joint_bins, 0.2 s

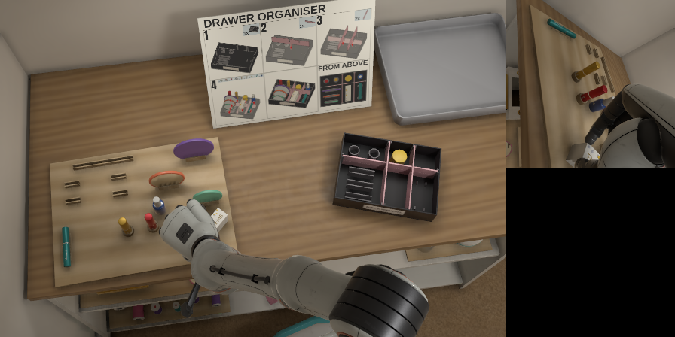R joints -34 7 138 -105 21 87, 495 206 56, 16 -28 -95, 87 49 0, 11, tips 21 43 176, 22 89 178, 10 62 97, -14 57 87, -30 57 78. Torso joints 490. Base. Camera 55 246 1391, 38 -15 -91, -39 -92 -1

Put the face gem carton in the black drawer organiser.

128 127 128 130 128 126 0 128 128 128 128 128 128 128 128 126 128 128 126 127 129 126 128 128 128 128
